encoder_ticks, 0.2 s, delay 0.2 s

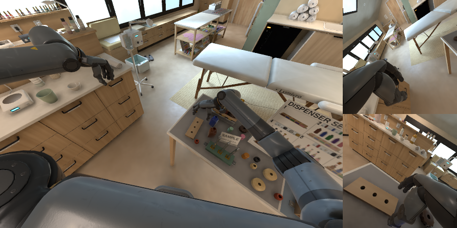R joints 38 35 -39 82 77 -65 -33, 598 -102 924, -13 6 -99, 40 92 0, 76, tips 17 0 124, 28 93 125, 6 93 124, -17 93 121. L joints 76 115 -80 127 85 -44 33, 524 393 1190, 0 0 -100, -100 7 0, 26, tips 16 -25 124, 25 -68 125, 6 -68 125, -15 -69 121. Torso joints 777. Base. Camera 124 13 1524, 60 10 -79, 17 -99 0
2480,2451,1603,2976,2926,1312,1667,76,17,0,124,28,93,125,6,93,124,-17,93,121,2911,3361,1141,3494,3020,1543,2418,26,16,-25,124,25,-68,125,6,-68,125,-15,-69,121,777,0,0,2048

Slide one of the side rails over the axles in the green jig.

2478,2423,1588,2932,2927,1324,1627,76,17,1,124,28,93,125,6,93,124,-16,93,121,2911,3361,1141,3493,3021,1543,2418,26,16,-26,124,25,-67,125,6,-68,124,-14,-69,121,777,0,0,2048
